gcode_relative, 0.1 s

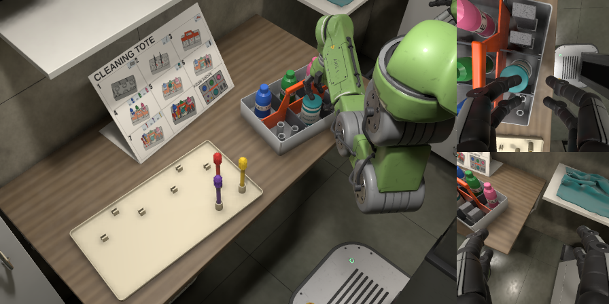R 326 -489 260, 73 16 -67, 36 -92 18, 126, tips 18 -74 147, 18 74 147, -18 74 147, -18 -74 147. L 400 -118 152, 1 -7 -100, -100 6 -1, 34, tips 18 26 146, 18 -24 146, -18 -25 146, -18 25 146. Base. Camera -79 778 1204, 41 -43 -80, -73 -68 -1

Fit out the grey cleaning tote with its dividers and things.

T2 G91 G1 X4.7 Y21.5 Z3.2 A-0.3 B0.0 C1.1 S40.6
